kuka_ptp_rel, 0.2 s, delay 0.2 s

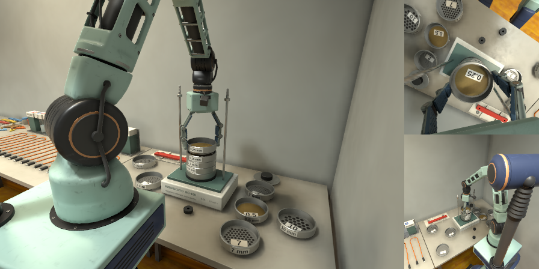R joints 30 21 26 114 -12 48 -35, 457 -55 193, 0 0 -100, -62 78 0, 107. Torso joints 345. Base. Camera -240 -299 465, 90 31 -31, 33 -94 2

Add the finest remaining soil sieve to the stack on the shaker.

PTP_REL {A1 -0.14, A2 0.32, A3 -0.15, A4 0.23, A5 -0.22, A6 -0.53, A7 0.18}
GRIP(95.2)
